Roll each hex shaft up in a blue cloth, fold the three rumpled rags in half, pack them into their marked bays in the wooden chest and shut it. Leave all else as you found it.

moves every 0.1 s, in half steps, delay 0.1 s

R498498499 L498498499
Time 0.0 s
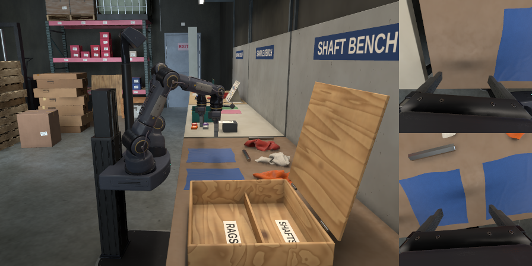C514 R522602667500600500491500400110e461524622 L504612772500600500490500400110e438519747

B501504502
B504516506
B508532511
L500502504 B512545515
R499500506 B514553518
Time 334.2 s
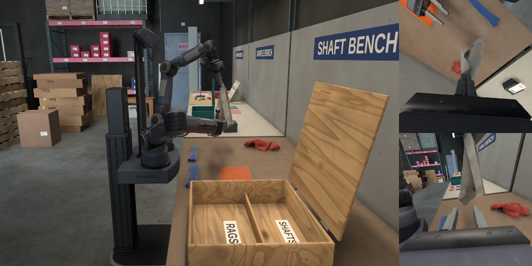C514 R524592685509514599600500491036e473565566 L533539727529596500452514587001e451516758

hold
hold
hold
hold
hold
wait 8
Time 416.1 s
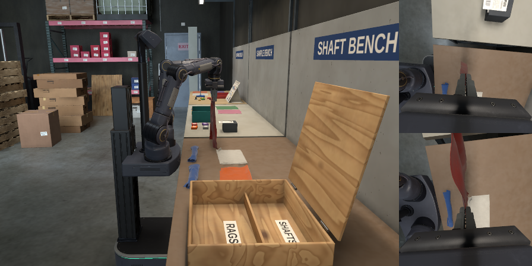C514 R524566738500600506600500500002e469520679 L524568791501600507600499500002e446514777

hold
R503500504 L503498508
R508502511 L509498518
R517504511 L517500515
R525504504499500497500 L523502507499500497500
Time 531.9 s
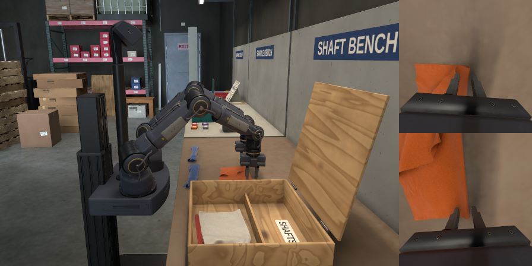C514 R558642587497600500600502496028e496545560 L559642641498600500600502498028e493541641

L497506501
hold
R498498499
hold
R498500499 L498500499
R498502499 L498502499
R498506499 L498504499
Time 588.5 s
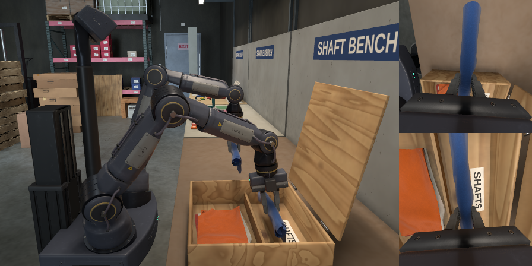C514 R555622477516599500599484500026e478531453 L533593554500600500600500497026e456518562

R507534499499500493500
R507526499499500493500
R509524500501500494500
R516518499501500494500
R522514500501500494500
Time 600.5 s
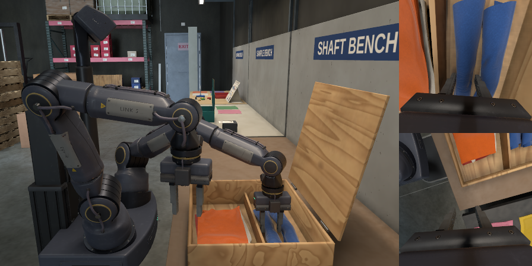C514 R489589416500600500598500480046e413520427 L555640481500600500600500500043e489558515

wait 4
L501496503
L500490504
L498484504
L498478504
L499474502
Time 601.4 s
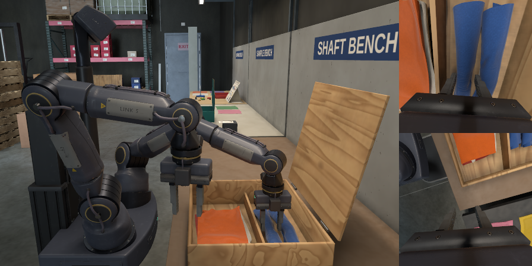C514 R489589416500600500598500480046e413520427 L555638481500600500600500500043e488557516

L498470504
L498468504
L496464503
L494460504
L491454504
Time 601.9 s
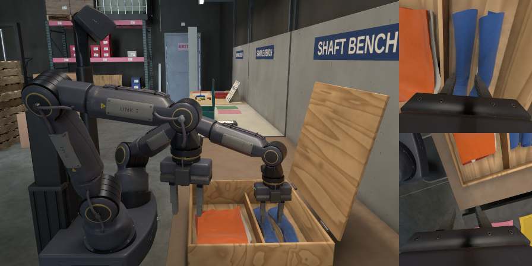C514 R489589416500600500598500480046e413520428 L555630481500600500600500500043e487553517

L489448508
L487438509
L483434511
L484442510
L490466506
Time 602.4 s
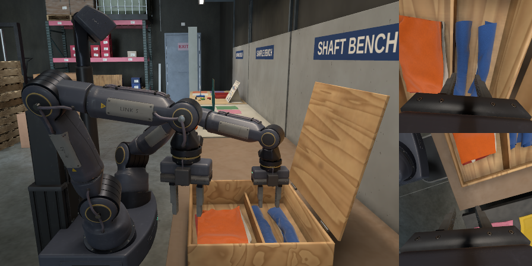C514 R489589416500600500598500480046e413520428 L552616483500600500600500500043e483546520

hold
hold
hold
hold
hold
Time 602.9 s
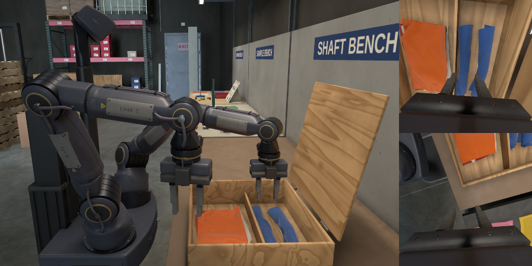C514 R489589416500600500598500480046e413520428 L552613483500600500600500500043e483546520

L498498504
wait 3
R498496504 L497496501
R498488504e500490500 L497488501e498488499
R499474502e500476500 L497476501e498476499
R497462501e502462501 L498462504e500462500
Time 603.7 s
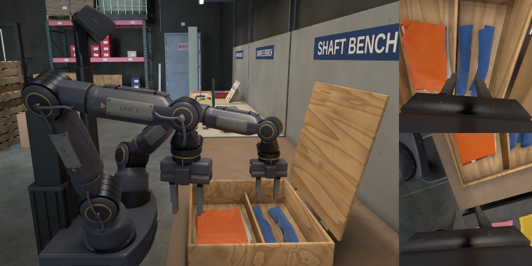C514 R490587417500600500598500480046e412517427 L552612483500600500600500500043e482543520

R496452503e500456500 L498452504e500456500
R496442503e500454500 L498442504e499452502
R499444502e500456500 L499444502e499454502
R499450502e502456501 L499450502e502456501
R499452502e502456501 L499454502e500456500
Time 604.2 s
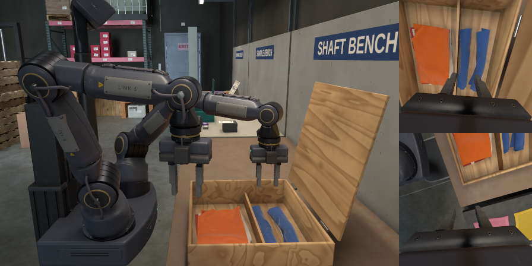C514 R489575416500600500598500480046e412506427 L552599484500600500600500500043e482532520

R497452501e502454501 L499454502e500456500
R496456503e502456501 L497454501e500456500
R498454504e502456501 L497454501e500456500
R499454502e502456501 L498456504e500456500
R499454502e502456501 L498454504e500456500
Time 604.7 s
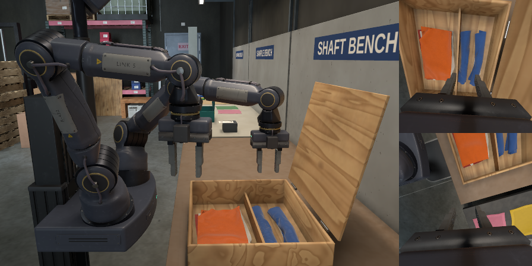C514 R489563416500600500598500480046e412494427 L552587483500600500600500500043e482520520

R497454501e502456501 L499454502e500456500
R496454503e502456501 L497454501e500456500
R496462503e502456501 L497462501e500456500
R498472504e504460502 L498472504e501462498
L498486504
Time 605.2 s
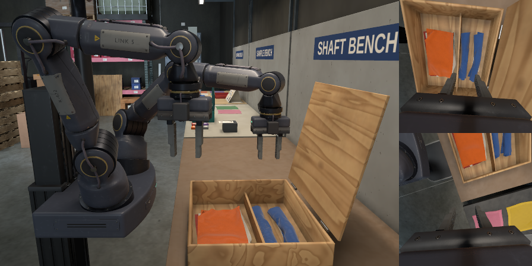C514 R489552416500600500598500480046e412483427 L552576483500600500600500500043e483509520

hold
hold
hold
hold
L499490529488496496500
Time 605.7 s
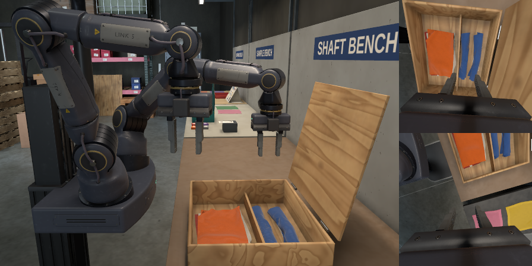C514 R489552416500600500598500480046e412482428 L552576484500600500600500500043e483508520

L502484557476492494500
L503478573471488494500
L503478573471488494500
L506478568471488494500
L506478568471490494500
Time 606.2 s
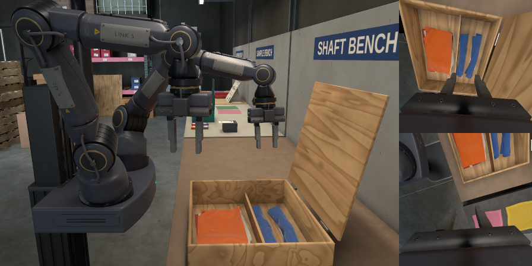C514 R489552417500600500598500480046e412482428 L553572498505598480600497508043e478495538

L507478566471490496500
L507476566471488496500
L508474567469488495500
L509472565470488493500
L514472565470488493500
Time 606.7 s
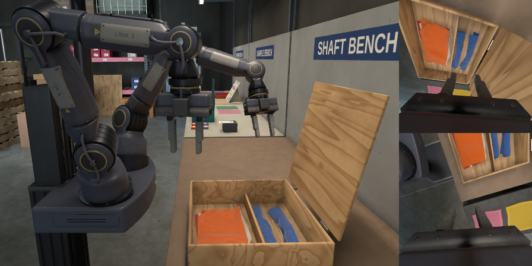C514 R489552417500600500598500480046e413482428 L555566515512589456598496519043e474489558

L518470570467486494500
L521470569467486494500
L524468568467488494500
L526468563468488493500
L529468562467488494500
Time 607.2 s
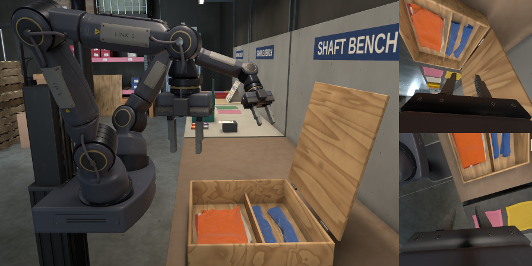C514 R489551417500600500598500480046e413482428 L561558532523572434595498532043e473491574

L530468556467488494500
L531468549467486494500
L532468539468486493500
L535468532467486494500
L540470527467488494500
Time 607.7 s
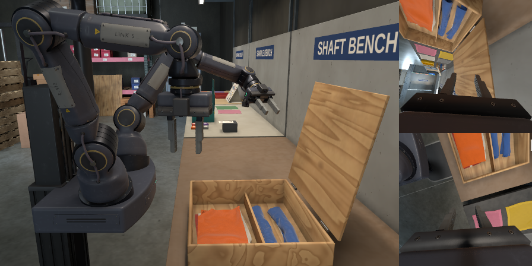C514 R489551417500600500598500480046e412482428 L570550545536548420590504543043e476495583

L545470525467488494500
L552468522468486493500
L555468519468486493500
L558470514468486493500
L556474509470488493500
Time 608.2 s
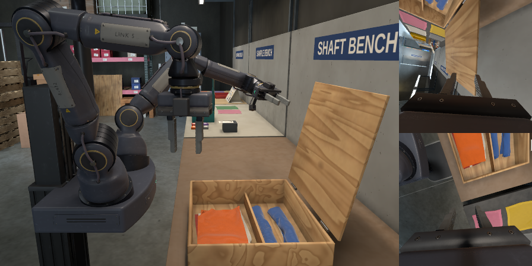C514 R489551417500600500598500480046e412482428 L583543551547522415585513550043e484504589

L536482505479492496500
hold
hold
hold
L498498499
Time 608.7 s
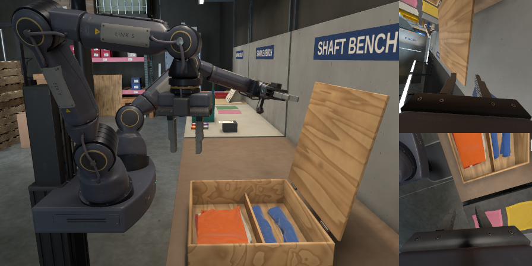C514 R489551417500600500598500480046e412482428 L590540552551510415583518553043e486508590

hold
L504500488500500500495
L515502467
L525504452500502500500
L526504450
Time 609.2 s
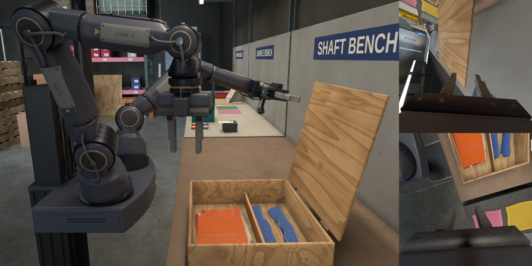C514 R489551417500600500598500480046e412482428 L592540547551510415583518552042e489509587

L522504457500502500500
L518502460
L518502464
L516502468500500500500
L513500471500502500500
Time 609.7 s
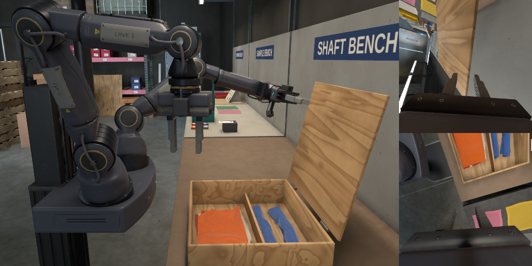C514 R489551417500600500598500480046e412482428 L598542537550511414584518551038e494513582

L512502472
L512502477
L510500480
L506500485
hold
